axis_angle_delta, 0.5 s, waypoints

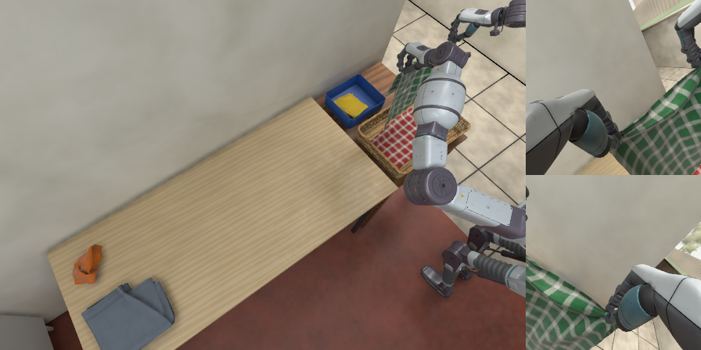R 849 -140 465, 17 1 -98, 98 5 17, 0, tips 23 47 154, 30 65 155, 6 60 153. L 845 145 467, 18 -3 -98, -97 17 -18, 0, tips 20 -49 153, 30 -58 153, 6 -64 155. Base. Camera 352 1140 1500, 38 -22 -90, -56 -82 -4

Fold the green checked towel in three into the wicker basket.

right position: 0.9 0.4 -2.7; rotation: -0.01 0.03 1.00 2.0; thumb: 0.4 3.9 -1.9; index: -0.2 -2.7 -1.3; middle: 0.1 -0.9 -0.5
left position: 0.7 0.4 -3.0; rotation: -0.04 -0.02 -1.00 8.4; thumb: 0.7 -3.6 -1.6; index: -0.1 2.1 -1.1; middle: 0.1 1.2 -0.6
